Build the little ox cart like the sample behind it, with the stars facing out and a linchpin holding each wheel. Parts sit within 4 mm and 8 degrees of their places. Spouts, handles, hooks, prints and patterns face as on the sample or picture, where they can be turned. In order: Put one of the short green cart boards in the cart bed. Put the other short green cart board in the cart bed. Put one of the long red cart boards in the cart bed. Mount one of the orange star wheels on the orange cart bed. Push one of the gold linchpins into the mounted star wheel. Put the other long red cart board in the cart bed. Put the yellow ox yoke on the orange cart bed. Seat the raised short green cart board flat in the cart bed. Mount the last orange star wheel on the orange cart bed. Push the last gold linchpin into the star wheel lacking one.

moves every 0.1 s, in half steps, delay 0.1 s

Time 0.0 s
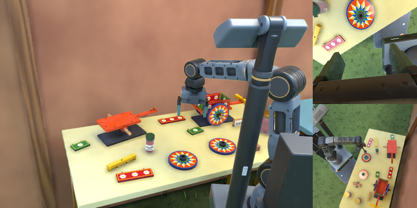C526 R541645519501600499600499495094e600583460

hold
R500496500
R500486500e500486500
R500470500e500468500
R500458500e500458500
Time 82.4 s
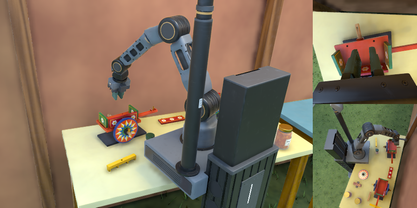C526 R458659589487596523582497557021e519561536

R587474526492460471540
R600500535491458468540
R605522544491458468532
R604538548491460468500
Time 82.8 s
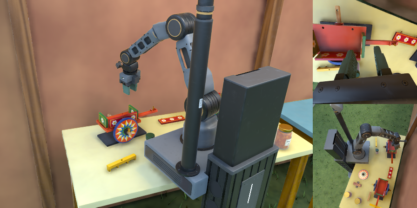C526 R476654594501599515561487578042e526558537

R599548548490462470500
R597554549490460470500
R595558548493460469500
R591562547493462469500
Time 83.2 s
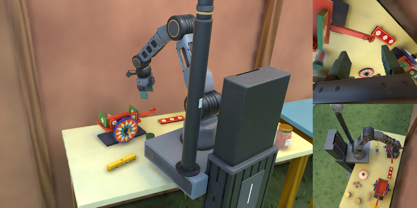C526 R498663604519598511531484594065e526561545

R587568545492462471500
R586572545492460471500
R584574544492460471500
R578578542492460471500
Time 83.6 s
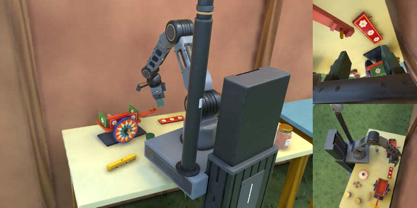C526 R517678614536592512499487599065e526569557

R571580539494462472500
R560576533495464474500
R544560524495472481500
R529542514496482488500
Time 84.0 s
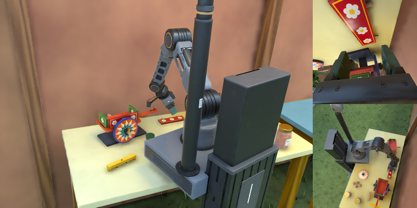C526 R532694622550585519470496595065e525580570

R512520507498490493500
R502506501
hold
hold
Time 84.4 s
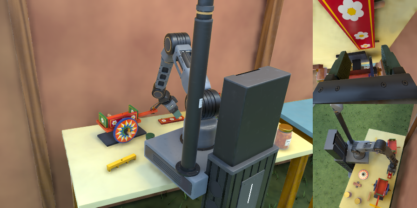C526 R536699623553582522461501592065e525585573

R499506502
R499514502
R499522502
R500526500
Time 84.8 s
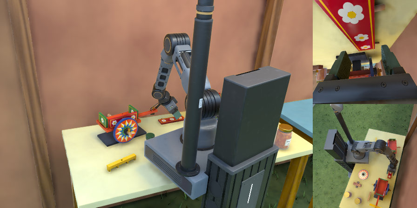C526 R536701624553582522461500592065e525586574

R500522500
R500516500503500499460
R499508502502500501460
R498506499500500500460
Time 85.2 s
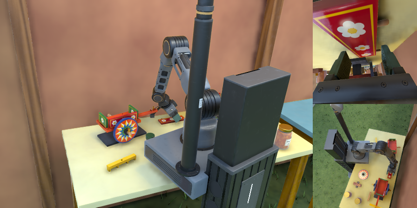C526 R536705624553582522461500592065e524589576

hold
R500500500500500500460
R500498500500500500460
R500500500500500500490
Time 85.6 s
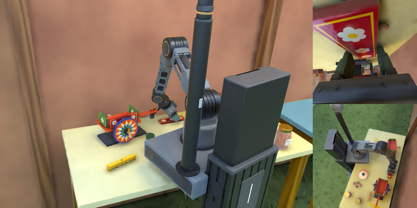C526 R536706624553582522461500592048e524590576

R500500500500500500490
R500500500500500500490
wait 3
R500492500500502500500
R501480498502504501500
R501454496508514501500
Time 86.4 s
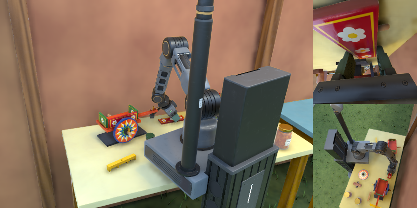C526 R536706624554582522462500592047e524590576

R500430494515528500500
R492408493522540500500
R480396492528546500500
R462394492533546503500
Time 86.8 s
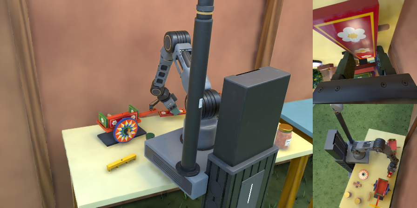C526 R535691623557579520480489597047e525581570

R445398493536544501500
R429408493538542502500
R418420491539538505500
R406432486540534507500
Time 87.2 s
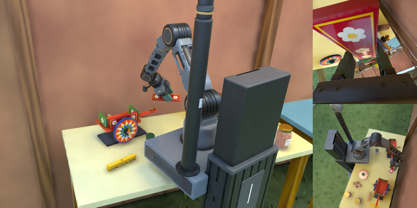C526 R524670621563575521513463592047e522572559

R400440482540530507500
R396452474539528509500
R395460467539528511500
R395468461538526513500
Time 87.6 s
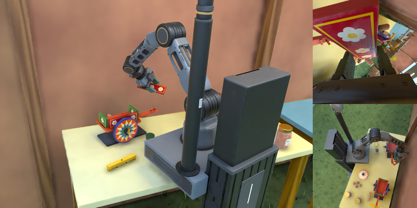C526 R503656617565571528535439571047e515570552

R396474454537524515500
R398482447536522517500
R399486440535520516500
R404492434534520518500
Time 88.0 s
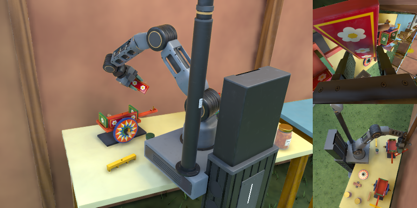C526 R480650607564568536553427543047e506572546

R408498427533520520500
R414502423531520519500
R418506418531520521500
R423512411531520521500
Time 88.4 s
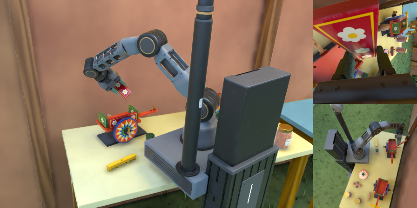C526 R459649592561566544567427516047e496577538

R429518407529518520500
R436524406528518522500
R442528402527520524500
R449532400527520524500
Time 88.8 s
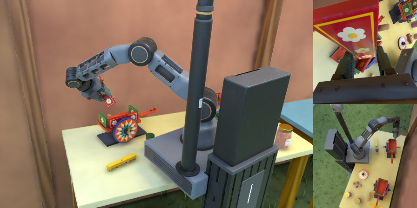C526 R443653572558564550578438490047e488583528

R456540399525520523500
R466548401525522523500
R474556403526524526500
R481566406526526526500
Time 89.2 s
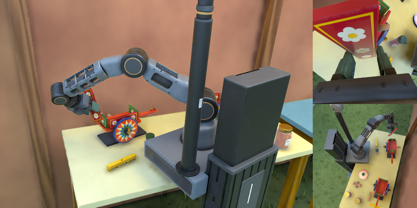C526 R433661550555563555584457466047e481591517

R490574412527528524500
R500586425528532522500
R507592438529534520500
R513586458526532517500
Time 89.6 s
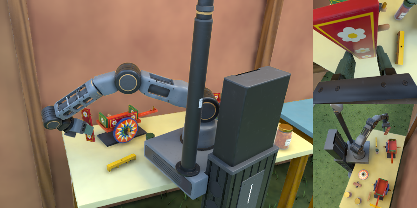C526 R431677531556561557579481442047e475604507

R512572475520526514500
R507546488512516509500
R504524495505508504500
hold
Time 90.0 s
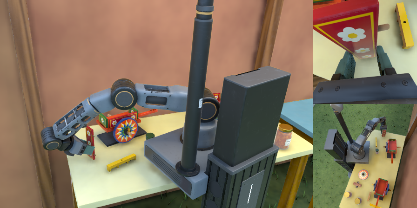C526 R433693524561557555568499426047e473617504

R502502501
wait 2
R500500500
R500504500
R500506500
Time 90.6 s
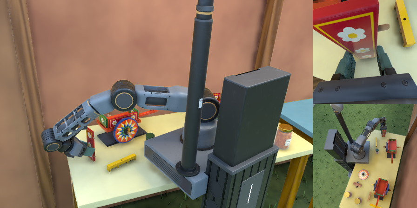C526 R433694524561558554567500425047e472618504

R500506500
R500508500
R500508500
R500508500
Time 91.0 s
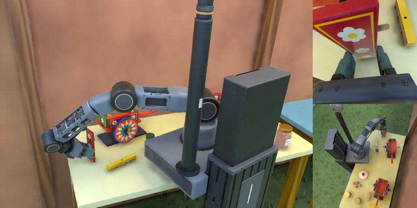C526 R433696524561558554567500425047e472619504

R500500500
hold
hold
hold
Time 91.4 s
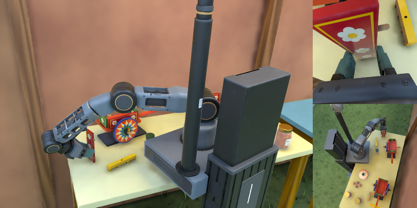C526 R433696524561557554567500425047e472620504

hold
hold
R499500502500500500515
hold
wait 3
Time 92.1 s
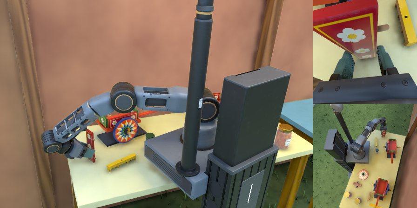C526 R433696524561558554567500425056e472620504

hold
hold
hold
hold
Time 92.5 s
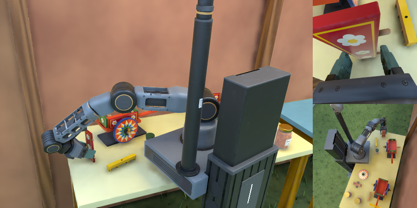C526 R433696524561557554567500425062e472620504

hold
hold
hold
hold
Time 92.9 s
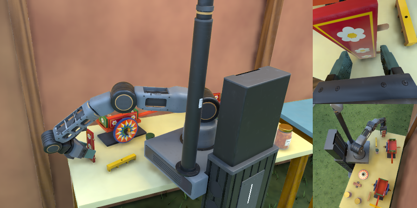C526 R433696524561558554567500425062e472620504

hold
hold
hold
hold
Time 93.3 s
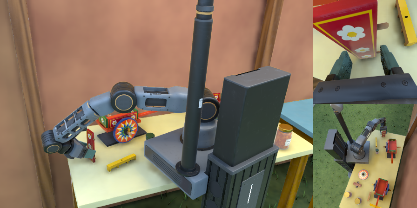C526 R433696524561558554567500425062e472620504

hold
hold
R497498497
R493496491500498500500
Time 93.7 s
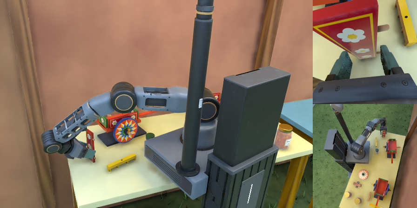C526 R433696524561558554567500425062e472620504

R485496483494492498500
R480496479489484496512
R478494474480474492500
R477494471471464486500
